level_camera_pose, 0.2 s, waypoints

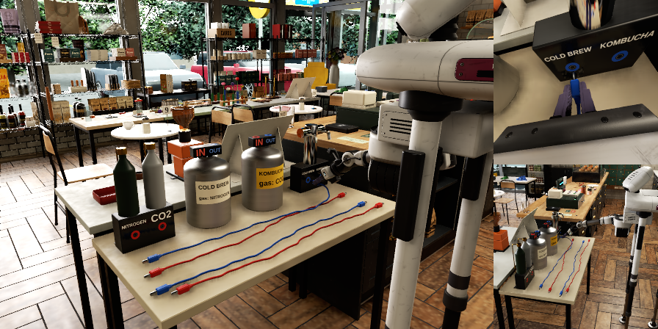R 306 553 1550, -49 64 59, 78 1 63, 16. Base. Camera 614, 0 29 96, 100 1 0
R577638638451564559578501563016 B500500500

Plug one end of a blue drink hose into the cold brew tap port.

R575638640451564559578501563000
